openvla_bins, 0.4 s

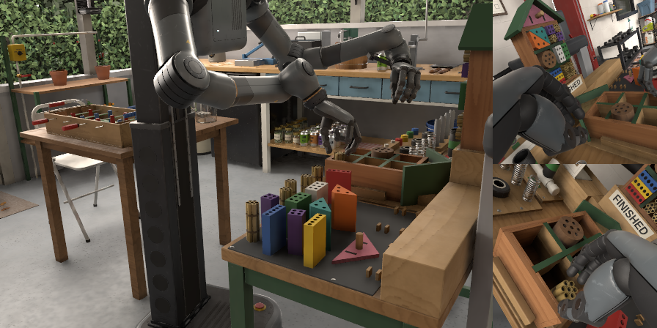R 244 -41 1225, 4 95 30, 98 2 -20, 32, tips 17 22 124, 26 71 125, 6 71 125, -13 40 65. L 446 -197 1368, -24 95 -19, -18 14 97, 10, tips 17 -34 123, 25 -60 124, 6 -60 125, -14 -60 121. Base. Camera 441, -3 -96 -29

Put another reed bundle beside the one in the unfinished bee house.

98 124 86 127 105 121 87 128 128 128 128 128 128 128 128 128 128 128 129 128 128 128 128 128 128 25 128 128 128 128 128 128 128 128 128 128 128 128 128 128 128
